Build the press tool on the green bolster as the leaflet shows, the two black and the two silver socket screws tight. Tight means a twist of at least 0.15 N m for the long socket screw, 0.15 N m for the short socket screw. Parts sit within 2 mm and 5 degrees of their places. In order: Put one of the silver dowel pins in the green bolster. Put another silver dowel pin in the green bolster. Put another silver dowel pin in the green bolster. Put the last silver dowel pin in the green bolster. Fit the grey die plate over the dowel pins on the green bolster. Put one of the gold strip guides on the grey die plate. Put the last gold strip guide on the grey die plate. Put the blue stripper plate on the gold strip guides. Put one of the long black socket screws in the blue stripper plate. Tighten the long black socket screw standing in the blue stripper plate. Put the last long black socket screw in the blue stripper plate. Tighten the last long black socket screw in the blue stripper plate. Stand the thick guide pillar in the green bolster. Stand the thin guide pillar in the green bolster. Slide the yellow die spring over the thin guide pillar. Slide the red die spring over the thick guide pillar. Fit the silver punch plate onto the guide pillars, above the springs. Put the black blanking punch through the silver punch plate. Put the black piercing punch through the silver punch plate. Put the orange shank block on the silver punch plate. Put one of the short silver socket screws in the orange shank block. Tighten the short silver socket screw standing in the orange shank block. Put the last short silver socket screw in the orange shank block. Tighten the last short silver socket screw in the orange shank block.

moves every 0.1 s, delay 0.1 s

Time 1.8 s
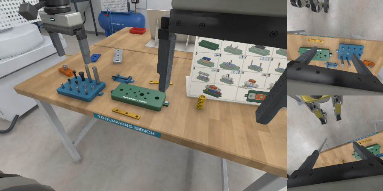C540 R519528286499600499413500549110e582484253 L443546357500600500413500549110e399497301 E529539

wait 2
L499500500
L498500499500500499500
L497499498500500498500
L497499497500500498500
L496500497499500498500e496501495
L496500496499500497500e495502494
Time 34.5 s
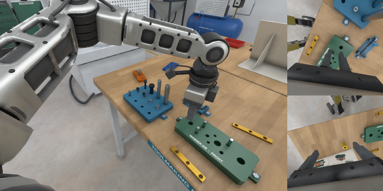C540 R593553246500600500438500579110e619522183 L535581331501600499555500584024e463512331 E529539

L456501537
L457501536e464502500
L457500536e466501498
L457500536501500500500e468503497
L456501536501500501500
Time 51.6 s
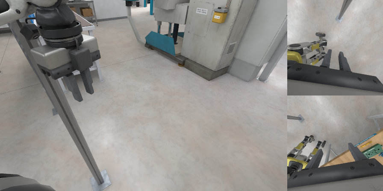C540 R616521302500600500599500514082e606492234 L461553319500600500555500584024e398520311 E529539

L500500500500500500500 B451496583
B450496584
B450496584
B450496584
B451496584
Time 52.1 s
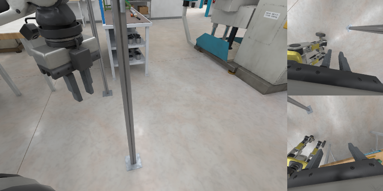C540 R616521301500600500599500514082e606492234 L461553319500600500554500584024e398520312 E529539

B451496582
B452497580
B454497578
B456497576
B457497572
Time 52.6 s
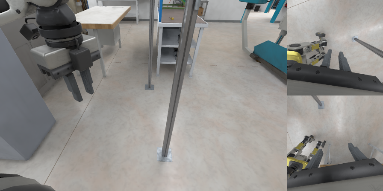C540 R616521301500600500599500514082e605492235 L461553319500600500554500584024e394520306 E529539

B459497568
B462498565
L501500500 B464498560
B467499555
B470499550
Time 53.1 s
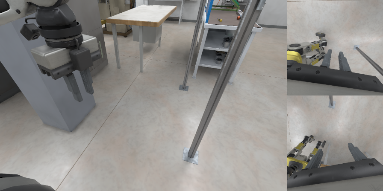C540 R616521301500600500599500514082e606492234 L462553319500600500554500584024e397520310 E529539

R501500499 B474499545
B477499538
L501500500 B481499532
B485499526
B488500520
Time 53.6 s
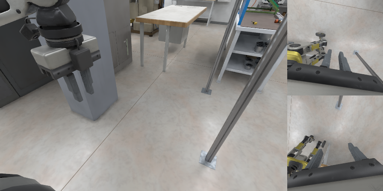C539 R616521301500600500599500514082e605492234 L462553319500600500554500584024e395520308 E529539

R501501500 L501500501 B492500513
L501500501 B496500507
B494500502
R501500500500501500500 B483500500
B473500500
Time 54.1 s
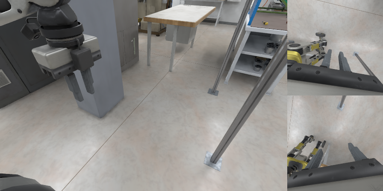C540 R616522301500600500599500514082e605492234 L462553319500600500554501584024e394519307 E529539

B471500500
B482500500
B495500498
R502503504 B502500493
B502500486
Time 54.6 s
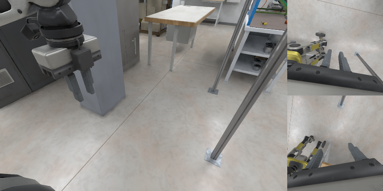C540 R616521301500600500599500513082e605492234 L462553319500600500554500584024e394519306 E529539

B500500478
R500499498 B499500472
L501500500 B500500466
B500500460
R501500500 L501500500500501500500 B500500454
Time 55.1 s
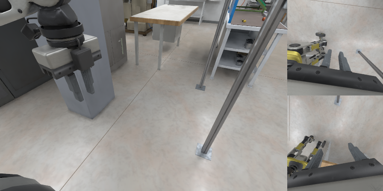C540 R616521301500600500599500513082e605492236 L462553319500600500554500584024e393519305 E529539

B500500448
B500500443
B500500438
R500500499 B500500434
B500500430
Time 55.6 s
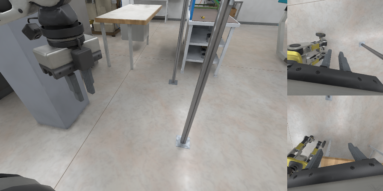C540 R616521301500600500599500513082e605492237 L462553319500600500555500583024e392519304 E529539

B500500426
B500500423
B500500420
B500500419
B500500417
